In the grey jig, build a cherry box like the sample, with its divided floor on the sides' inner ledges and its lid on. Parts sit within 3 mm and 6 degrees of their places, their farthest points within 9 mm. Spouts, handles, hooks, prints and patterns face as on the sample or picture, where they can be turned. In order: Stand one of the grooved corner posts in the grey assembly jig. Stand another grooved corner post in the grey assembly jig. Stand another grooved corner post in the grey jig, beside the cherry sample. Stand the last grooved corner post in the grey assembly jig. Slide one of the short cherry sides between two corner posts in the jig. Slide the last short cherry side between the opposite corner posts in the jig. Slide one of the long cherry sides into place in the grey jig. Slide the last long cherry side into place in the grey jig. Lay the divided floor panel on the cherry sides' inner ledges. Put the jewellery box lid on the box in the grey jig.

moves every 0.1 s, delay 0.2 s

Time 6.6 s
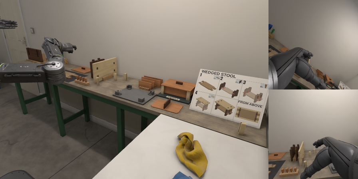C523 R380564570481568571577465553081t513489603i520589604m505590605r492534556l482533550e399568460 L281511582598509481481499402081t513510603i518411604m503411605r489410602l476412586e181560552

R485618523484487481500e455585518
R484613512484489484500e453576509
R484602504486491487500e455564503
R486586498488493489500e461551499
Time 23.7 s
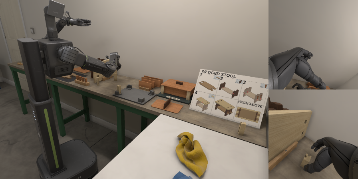C523 R451623674472595515549501587052t513507605i520571606m505571605r492534555l482533550e447591572 L392511672589509455455499411081t513510603i518411604m503411605r489410602l476412586e289560670

hold
hold
hold
hold
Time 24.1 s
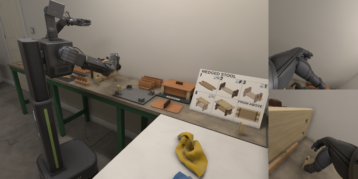C523 R451625675472595516549500587052t513507605i520571606m505571605r492534555l482533550e447591573 L392511672589509455455499411081t513510603i518411604m503411605r489410602l476412586e289560670

hold
R501499498
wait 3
R501507498t500502500i500498500m500497500
R501515498t500504500i500496500m500495500
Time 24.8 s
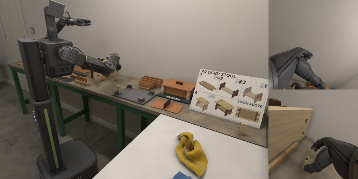C523 R451625675472595516549500587052t513507605i520571606m505571605r492534555l482533550e447591573 L392511672589509455455499411081t513510603i518411604m503411605r489410602l476412586e289560670

R501523498
R500526498t500503500i500495500m500495500
R500521498t499504500i500495500m500495500
R500514498i500494500m500495500
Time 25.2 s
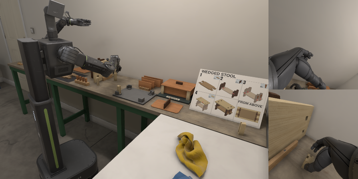C523 R452631675472595516549500587044t513510605i520567606m505567605r492534555l482533550e445593573 L392511672589509455455499411081t513510603i518411604m503411605r489410602l476412586e289560670

R500507499t500504500i500494500m500495500
Rt500504500i500494500m500495500
Rt500504500i500494500m500495500
Rt500505500i500494500m500495500
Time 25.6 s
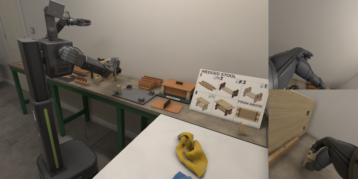C523 R452635675472595516549500587033t513514605i520560606m505560605r492534555l482533550e444594573 L392511672589509455455499411081t513510603i518411604m503411605r489410602l476412586e289560670

Rt500506500i500494500m500495500
R499498498t500506500i499493500m500495500
R499492498t500506500i499493500m500495500
R501485496t500501500i500498500m500495500
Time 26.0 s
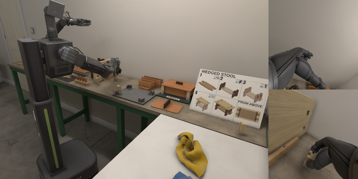C523 R452635675472595516549500587022t513519605i520554606m505555606r492534555l482533550e444594573 L392511672589509455455499411081t513510603i518411604m503411605r489410602l476412586e289560670

R506477487t501507499i500497499m500498499
R513473475t501512497i499495498m500497498r500500498l500500498
R521472459500501500500t501517495i499493497m500496497
R527474446t501515496r500500497e534504451
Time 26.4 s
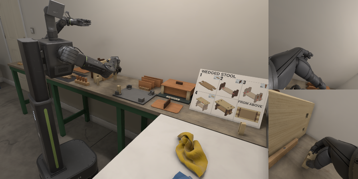C523 R453629673472595516549500587020t513520605i520552606m505553606r492534555l482533550e447593570 L392511672589509455455499411081t513510603i518411604m503411605r489410602l476412586e289560670

R532478436501501500500l501500498e535504442
R534481431t502513497m500494498r500500498
R535484429500501500500r500500498l501500498
R535487429500501501500
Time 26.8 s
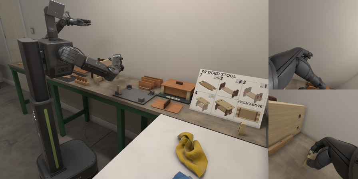C523 R462622656473595517551499586019t512521605i521552606m505554605r492534552l483533547e457595553 L392511671589509455455499411081t513510603i518411604m503411605r489410602l476412586e289560670

R536488429500501500500r500500498l500500498
R536489428500501500500
R536490428500502500500r500500498l500500498
R536491427
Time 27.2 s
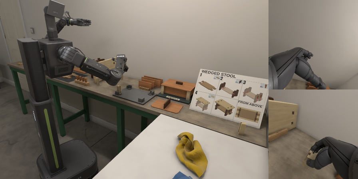C523 R472619635473595518552498586019t512521605i521552606m506554605r492534550l483533545e463595533 L392511672589509455455499411081t513510603i518411604m503411605r489410602l476412586e289561670

R536493428
R537494428499501501500r499501499l500501499
R537494428499502501500
R537494428e497475441
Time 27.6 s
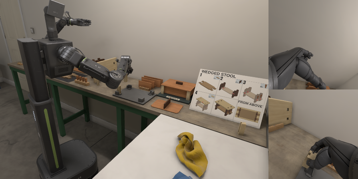C523 R483616613474595519553498585019t512521605i521552606m506554605r492534549l483533544e465592513 L392511671589509455455499411081t513510603i518411604m503411605r489410602l476412586e289561670

R536495428
R536496429499501500500t502513497r500501499l500501499
R536497429499502500500
R536498429
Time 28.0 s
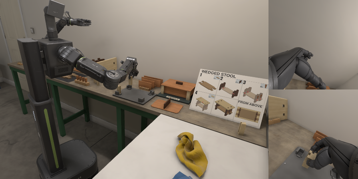C523 R494615591473594519555499584019t512521605i521552606m506554605r491535548l482534543e463584495 L392511671589509455455499411081t513510603i518411604m503411605r489410602l476412586e289560670

R536499429
R535501431499501500500
R532506437
R527511446499501500500
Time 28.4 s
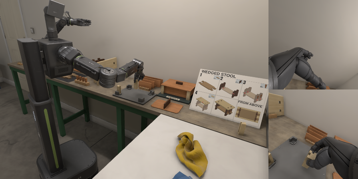C523 R505615569473595519556499583019t513521605i521552606m506553605r492535547l482535543e459576482 L392511671589509455455499411081t513510603i518411604m503411605r489410602l476412586e289560670

R518518463500501500500
R510522479
R503519491
hold
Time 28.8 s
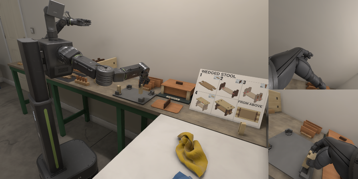C523 R512620556473594519557500582019t513521605i521552606m506553605r492535547l482535543e457573478 L392511671589509455455499411081t513510603i518411604m503411605r489410602l476412586e289560670

hold
R499501500
hold
hold
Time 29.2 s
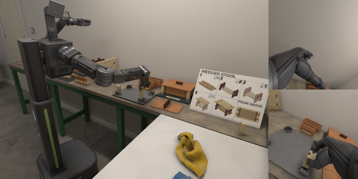C523 R512623555473595519557500582019t513521605i521552606m506553605r492535547l482535543e457574478 L392511671589509455455499411081t513510603i518411604m503411605r489410602l476412586e289560670

hold
hold
R498499500
R498499501
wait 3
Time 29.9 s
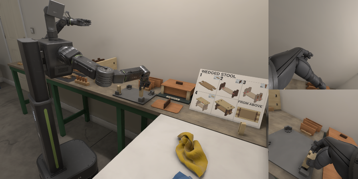C523 R512623556473595519557500582019t513521605i521552606m506553605r492535547l482535543e457574478 L392511671589509455455499411081t513510603i518411604m503411605r489410602l476412586e289560670

R499501499499502499500
R499504499499504499500
R499509498499504499500
R499513498499503499500
R499515497
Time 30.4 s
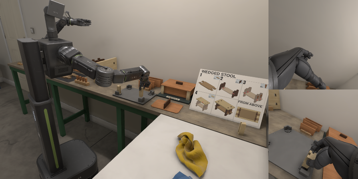C523 R512624556474595518559500581019t513521605i521552606m506553605r492535547l482535543e457574478 L392511671589509455455499411081t513510603i518411604m503411605r489410602l476412586e289560670

R500515497
R500513497
R499512497
R499510498t503513497r500501500
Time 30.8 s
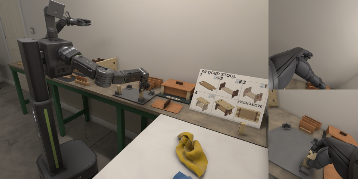C523 R512628555475595518560500580019t513521605i521552606m506553605r492535547l482535543e456575478 L392511671589509455455499411081t513510603i518411604m503411605r489410602l476412586e289560670

R499508499
R499505499
R499503499
hold
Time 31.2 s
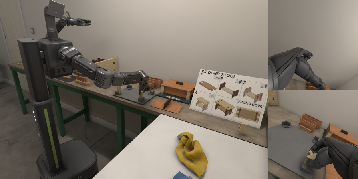C523 R512631554475595518560500580019t514521605i521553606m506553605r492536547l482535542e456576478 L392511671589509455455499411081t513510603i518411604m503411605r489410602l476412586e289560670

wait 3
Rt501510498i499494499m499495498
R499499500t500503499i500498499m500498499
R499498500t500499500i500501500m500501500
Rt500499500i500501500m500501500
R499497499t500498500i500502500m500502500
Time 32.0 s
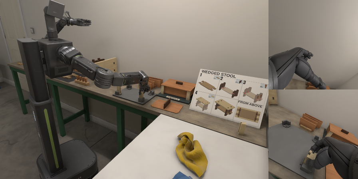C523 R512632555475595518560500580023t513519605i521554606m506555605r492536547l482535542e456577478 L392511671589509455455499411081t513510603i518411604m503411605r489410602l476412586e289560670

R499494499t500498500i500503500m500503500
R499488499t500495500i500507500m500506500r500499501l500499501
R498482500t500491500i499512500m500511500r500499504l501498502
R495475504500499500500t500488500i499515500m500514500r500499503l500499504
R488472510500498500500t500492500r500499506l500499503
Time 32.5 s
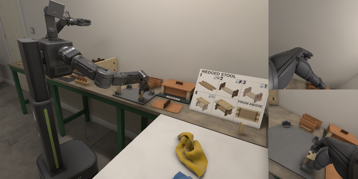C523 R512630554475595518560500580030t513516605i521558606m506559605r492535548l482534543e456575478 L392511671589509455455499411081t513510603i518411604m503411605r489410602l476412586e289560670

R475474521501495499500r500499504l500500505
R460479533502492499500r500499504
R450485542503489498500
R444490547504488498500e503506506
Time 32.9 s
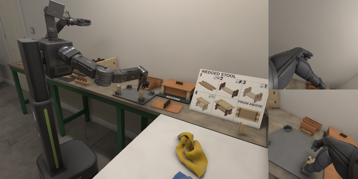C523 R508622558475595518558500581052t513507605i520571606m506571605r492534554l482533548e456572477 L393511671589509455455499411081t513510603i518411604m503411605r489410602l476412586e289560670

R442493549505486498500r500500501l500500501
R441495550506485498500
R441495550506485498500
R441496550506484498500
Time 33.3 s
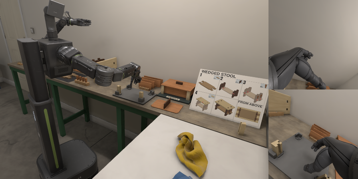C523 R492619573475595518547496588052t513507605i520572606m506571605r492534555l482533550e457575479 L392511671589509455455499411081t513510603i518411604m503411605r489410602l476412586e289560670

R441497549505483498500
R441498549504483499500
R441498550503483499500
R441498550502483500500
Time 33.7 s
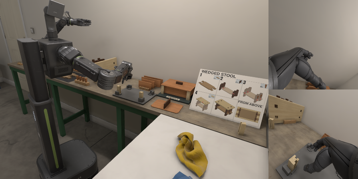C523 R475618588475595519531490594052t513507605i520572606m506571605r492534556l482533550e459584488 L392511671589509455455499411081t513510603i518411604m503411605r489410602l476412586e289560670

R441499550501482500500
R442500550501482500500
R442500550501483500500
R442501550501483500500
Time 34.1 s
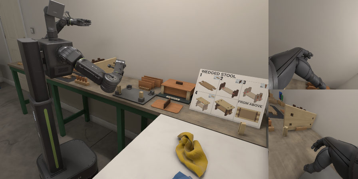C523 R457618604472595515513488598052t513507605i520572606m506571605r492534556l482533550e461594503 L392511671589509455455499411081t513510603i518411604m503411605r489410602l476412586e289560670

R441501549502484500500
R441502549502484499500
R441503549503485500500
R442504549503486500500
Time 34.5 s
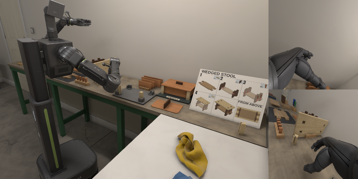C523 R439619620469595511496487599052t513507605i520572606m506571605r492534556l482533550e461601523 L392511672589509455455499411081t513510603i518411604m503411605r489410602l476412586e289560670

R444506547503488500500
R448508543503489500500
R458512534502492500500
R470514524502494500500
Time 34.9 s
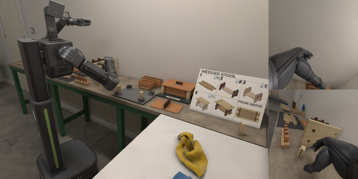C523 R422620635468594508481485597052t513507605i520572606m506571605r492534556l482533550e455604541 L392511672589509455455499411081t513510603i518411604m503411605r489410602l476412586e289560670

R482512514
hold
hold
hold
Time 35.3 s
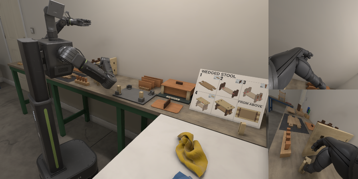C523 R413624643468594507474484595052t513507605i520572606m506571605r492534556l482533550e451606548 L392511672589509455455499411081t513510603i518411604m503411605r489410602l476412586e289560670

hold
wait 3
R501500497
hold
hold
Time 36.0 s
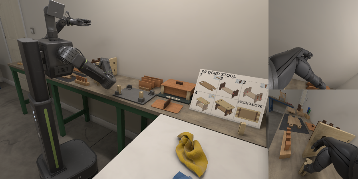C523 R412625644468594508474483595052t513507605i520572606m506571605r492534556l482533550e451606548 L392511672589509455455499411081t513510603i518411604m503411605r489410602l476412586e289560670

hold
hold
R501508499t500502500i500499500m500497500
R502516499t500504500i500496500m500495500
R502524499m500495500
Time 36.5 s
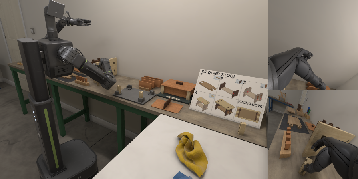C523 R412625643468594508474483595052t513507605i520572606m506571605r492534556l482533550e451606548 L392511672589509455455499411081t513510603i518411604m503411605r489410602l476412586e289560670

R501526499t499503500m500495500
R501521499t499504500i500495500m500495500
R500515499m500495500
Rt500504500i500494500m500495500
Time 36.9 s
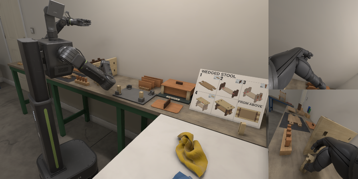C523 R413632644468594508474483595044t513510605i520568606m506565605r492534556l482533550e449609547 L392511672589509455455499411081t513510603i518411604m503411605r489410602l476412586e289560670

Rt500504500i500494500m500495500
Rt500504500i500493500m500495500
Rt500505500i500493500m500495500
Rt500505500i500493500m500495500
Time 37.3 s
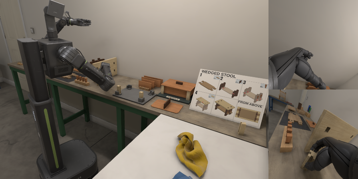C523 R413635644468594508474483595033t512515605i520561606m505559605r492534556l482533550e449609546 L392511672589509455455499411081t513510603i518411604m503411605r489410602l476412586e289560670

Rt500506500i500493500m500495500
R500493498t500506500i500493500m500495500
R502486498t500501500i500498500m500494500
R511478493500502501500t501505499i499496499m500498499
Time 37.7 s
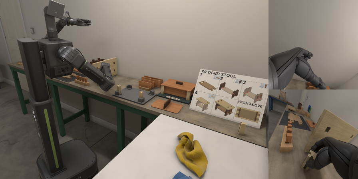C523 R413635644468594508474483595021t512520605i520554606m505554606r492534556l482533550e449609546 L392511672589509455455499411081t513510603i518411604m503411605r489410602l476412586e289560670

R523473487500504501500t501510497i499495498m500498498r500500499l500500499
R539472479500507501500t501516496i499493498m499497498r500500497l500500498e522485476
R553474473500509500500m499495498l501500498
R562477468500511500500i499492498l501500498
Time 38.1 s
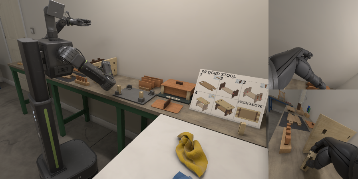C523 R417629642467594509477483596019t512520605i520552606m506552605r492534555l482533550e453607543 L392511672589509455455499411081t513510603i518411604m503411605r489410602l476412586e289560670

R566481466500513500500t502513497i498492497r500500498l501501498
R568484465500514500500r500500498
R568486465500515500500
R569488465500515500500r500500498l500500498
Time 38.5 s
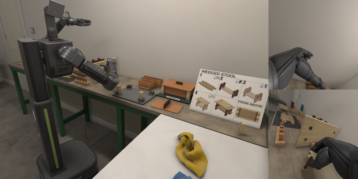C523 R435622633468594513488483598018t512521605i520552606m505552605r492534552l483534547e459602530 L392511672589509455455499411081t513510603i518411604m503411605r489410602l476412586e289560670

R569489464500516500500
R569490464500516500500
R569491464500517499500r500500498l500500498
R570492464500517499500
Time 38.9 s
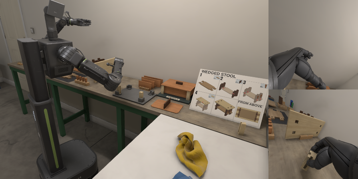C523 R459618621471594518507483598018t512521605i520552606m505552605r492534550l482534545e463597517 L392511672589509455455499411081t513510603i518411604m503411605r489410602l476412586e289561670

R570493464500517499500
R570494464500517500500
R569495464500517500500r500501499l500501499
R569495465500516500500
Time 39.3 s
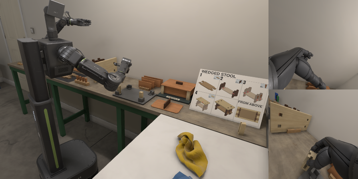C523 R481616610475594523524483596018t512521605i520552606m505552605r492534548l482534544e464592508 L392511671589509455455499411081t513510603i518411604m503411605r489410602l476412586e289561670

R569496465500516499500
R569497465499515499500
R569498464499515499500r499501500
R569500464499514500500
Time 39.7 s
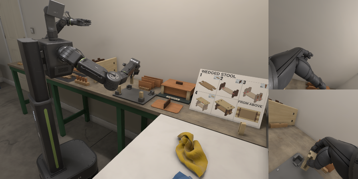C523 R502615599479594527540483590018t512521605i520552606m505552605r492534547l482535543e464589504 L392511671589509455455499411081t513510603i518411604m503411605r489410602l476412586e289560670

R568503465500513500500
R561507469500511499500
R552512474500509499500
R534519482
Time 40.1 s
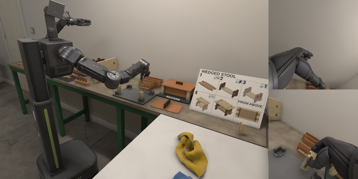C523 R521615590482594529551484585018t512521605i520552606m505552605r491535547l482535543e466587505 L392511671589509455455499411081t513510603i518411604m503411605r489410602l476412586e289560670

R518523490
R507519496
hold
hold
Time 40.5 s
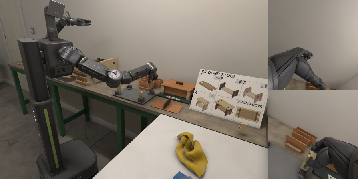C523 R532621584484594530556483581018t512521605i520552606m505552605r491535547l482535543e466588509 L393511671589509455455499411081t513510603i518411604m503411605r489410602l476412586e289560670

hold
hold
hold
hold
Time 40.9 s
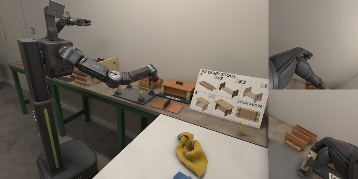C523 R532623584485594530556483581018t512521605i520552606m505552605r491535547l482535543e466588509 L392511671589509455455499411081t513510603i518411604m503411605r489410602l476412586e289560670

hold
R498499500
Re501497499
R498499500
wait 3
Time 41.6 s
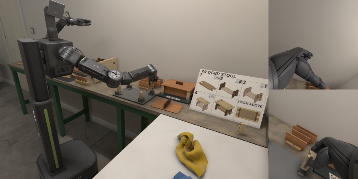C523 R532623584485594530556483581018t512521605i520552606m505552605r491535547l482535543e466588509 L392511671589509455455499411081t513510603i518411604m503411605r489410602l476412586e289561670

hold
R500501501498501501500
R501504502496501502500
R502509502496501502500
R502513501
R502514500498500501500
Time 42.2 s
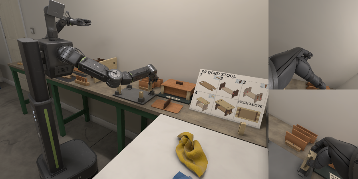C523 R532624585484595528557486581018t512521605i520552606m505552605r491535547l482535543e467587511 L392511671589509455455499411081t513510603i518411604m503411605r489410602l476412586e289560670

R502514500
R502513500
R501511500
R500510500
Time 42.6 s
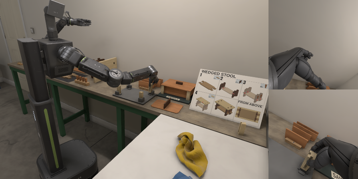C523 R533628585482595526557488581018t512521605i520552606m505552605r491535547l482535543e467588513 L392511671589509455455499411081t513510603i518411604m503411605r489410602l476412586e289560670

R499508500
R499506499
hold
hold
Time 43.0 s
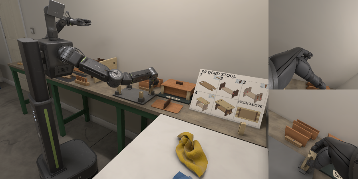C523 R533631585482595526557488581018t512521605i520552606m505552605r491535547l482535543e466589515 L392511671589509455455499411081t513510603i518411604m503411605r489410602l476412586e289561670

hold
Rt500510498i500495499m500496499
R499499500t500503499i500498499m500499499
R499498500t500499500i500501500m500501500
Rt500499500i499501500m500501500
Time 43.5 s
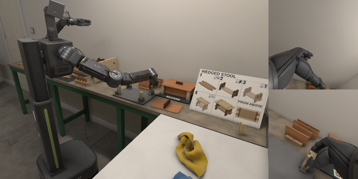C523 R533632585482595526557488581018t512521605i520552606m505552605r491535547l482535543e466589515 L392511671589509455455499411081t513510603i518411604m503411605r489410602l476412586e289561670

R499496499t500499500i499502500m500502500
R499494499t500498500i500503500m500503500
R499488499t500495500i500507500m500507500r500500501l500499501
R499481499t501490500i500512500m500512500r500500503
